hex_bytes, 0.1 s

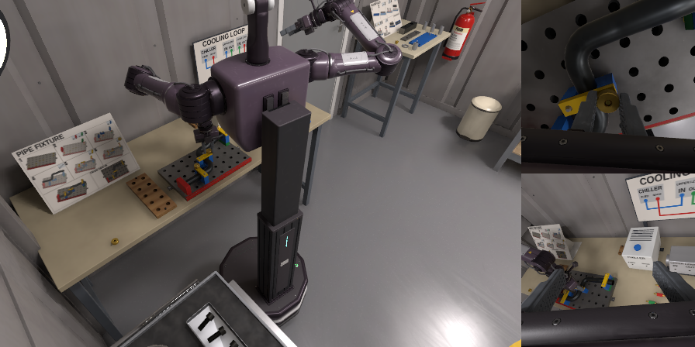R 120 559 1464, -85 50 16, 36 33 87, 110. L -251 1028 1210, 0 100 0, 95 0 32, 27. Base. Camera 1126, 0 70 71, 100 0 0

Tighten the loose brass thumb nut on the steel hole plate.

8008008008008008000007FF8008007F980CAABFFF800800800
